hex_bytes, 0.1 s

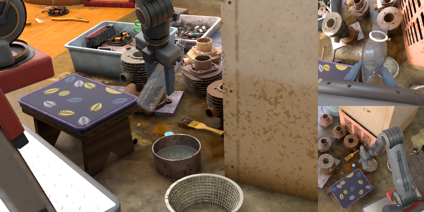R -46 662 1380, -1 93 36, 70 26 -66, 60. Camera 898, -4 47 88, 100 8 0

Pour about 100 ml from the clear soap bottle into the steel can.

75282C81B82B78183F8D0
